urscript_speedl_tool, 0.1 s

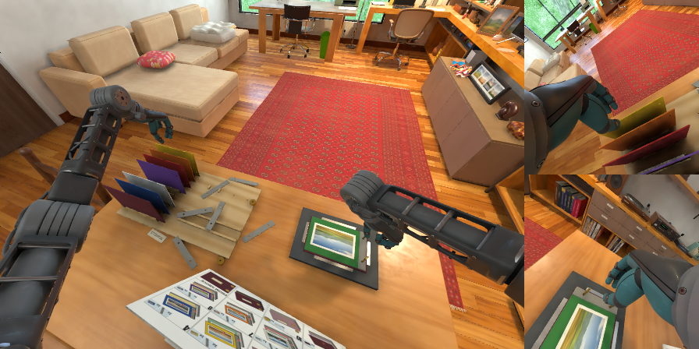R 331 560 249, 0 100 2, 91 0 -41, 19, tips 15 30 124, 24 63 125, 7 64 125, -10 40 66. L -375 476 610, -1 100 -4, -34 -4 -94, 20, tips 15 -29 124, 24 -64 126, 6 -64 125, -10 -41 66. Base. Camera 668, 0 75 66, 100 0 0

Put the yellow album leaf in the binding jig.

speedl(in_tool([0.000, -0.002, -0.027, 0.00, 0.00, 0.00]), a=5) # right
rq_move(205) # right
set_thumb([0.000, 0.000, 0.000]) # right
set_index([0.000, 0.000, 0.000]) # right
set_middle([0.000, 0.000, 0.000]) # right
set_ring([0.000, 0.000, 0.000]) # right
speedl(in_tool([0.000, 0.000, 0.000, 0.00, 0.00, 0.00]), a=5) # left
rq_move(201) # left
set_thumb([0.000, 0.000, 0.000]) # left
set_index([0.000, 0.000, 0.000]) # left
set_middle([0.000, 0.000, 0.000]) # left
set_ring([0.000, 0.000, 0.000]) # left
set_base([0.000, 0.000, 0.00])
